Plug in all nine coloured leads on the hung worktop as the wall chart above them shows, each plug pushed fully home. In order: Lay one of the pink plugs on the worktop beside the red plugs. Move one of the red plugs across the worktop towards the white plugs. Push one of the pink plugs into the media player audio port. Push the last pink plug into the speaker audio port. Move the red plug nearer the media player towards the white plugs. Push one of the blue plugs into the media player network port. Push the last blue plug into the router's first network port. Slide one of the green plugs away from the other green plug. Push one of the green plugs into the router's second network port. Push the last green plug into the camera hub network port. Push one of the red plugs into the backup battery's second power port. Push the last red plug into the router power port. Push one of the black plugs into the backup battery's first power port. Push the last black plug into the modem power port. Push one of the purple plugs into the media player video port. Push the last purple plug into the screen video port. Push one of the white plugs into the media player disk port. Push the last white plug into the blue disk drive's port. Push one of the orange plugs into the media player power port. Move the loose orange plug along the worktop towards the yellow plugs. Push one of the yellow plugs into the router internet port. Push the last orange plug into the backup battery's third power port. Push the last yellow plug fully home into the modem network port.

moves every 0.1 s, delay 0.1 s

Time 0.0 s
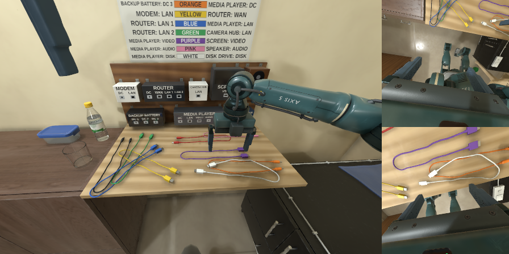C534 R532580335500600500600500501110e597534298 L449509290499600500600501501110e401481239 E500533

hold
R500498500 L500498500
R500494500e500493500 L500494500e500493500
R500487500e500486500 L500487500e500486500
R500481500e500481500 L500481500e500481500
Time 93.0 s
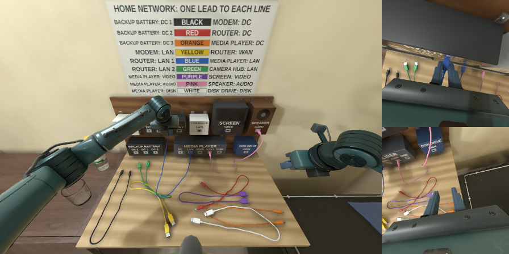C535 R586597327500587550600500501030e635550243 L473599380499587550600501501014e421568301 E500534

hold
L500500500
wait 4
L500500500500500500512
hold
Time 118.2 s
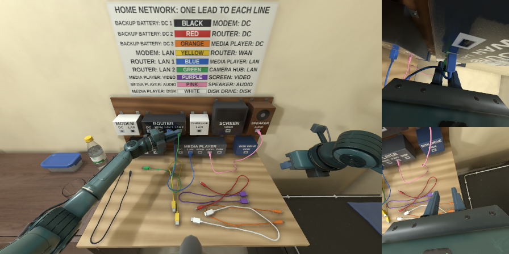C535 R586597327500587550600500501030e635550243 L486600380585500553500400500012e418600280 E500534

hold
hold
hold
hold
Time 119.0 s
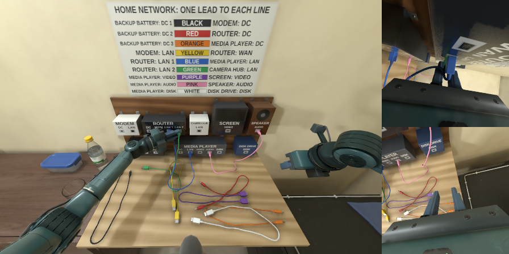C535 R586597327500587550600500501030e635550243 L486600381584499555499400499012e419600279 E500534

hold
L500501501500500500500
hold
hold
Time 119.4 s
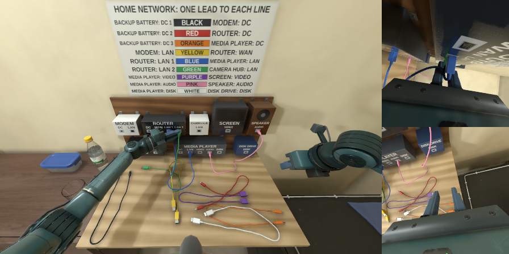C535 R586597327500587550600500501030e635550243 L486600380583498555499400498012e419600278 E500534

hold
L500500500500500500500
hold
hold
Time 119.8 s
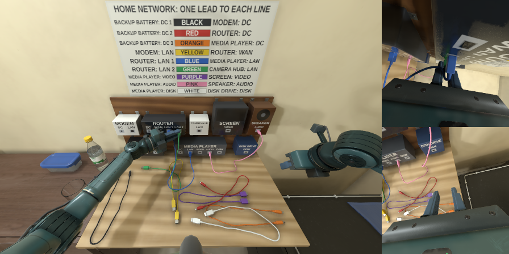C535 R586597327500587550600500501030e635550242 L486600380583498555499400498012e419601278 E500534

hold
hold
L500500500500501500512
hold
hold
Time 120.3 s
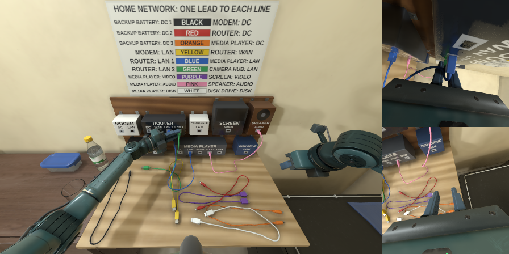C535 R586597327500587550600500501030e635550242 L486600380583498555499400498015e419601278 E500534

hold
L498501501499500501500
L494500502
L490499497499500504500
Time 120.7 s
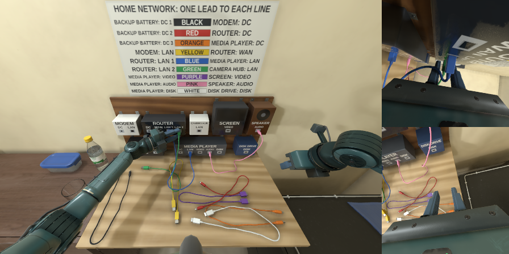C535 R586597327500587550600500501030e635550242 L486600380583499555499400499024e418600278 E500534

L488499486499500509500
L488498476499499514500
L490497472499499517500
L490498471499498518512
